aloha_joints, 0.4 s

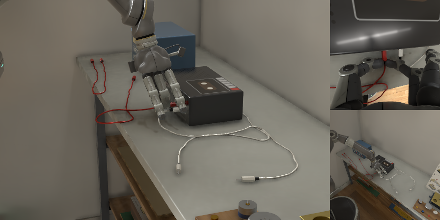R joints -39 57 -69 107 53 55 11, 644 -145 32, 24 -18 -95, 8 -97 21, 3, tips 0 -15 157, 30 112 167, 0 11 159, -30 112 168. Torso joints 715. Base. Camera 476 -1600 571, 11 93 -35, 99 -12 -1
[-0.681, 0.990, -1.210, 1.862, 0.919, 0.964, 0.189, 0.02, 0.000, -0.015, 0.157, 0.030, 0.112, 0.167, 0.000, 0.011, 0.159, -0.030, 0.112, 0.168, 0.715, 0.000, 0.000, 0.000]

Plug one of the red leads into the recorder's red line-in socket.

[-0.713, 1.008, -1.232, 1.860, 0.912, 0.947, 0.223, 0.00, 0.000, -0.006, 0.153, 0.030, 0.104, 0.172, 0.000, -0.003, 0.152, -0.030, 0.105, 0.172, 0.715, 0.000, 0.000, 0.000]
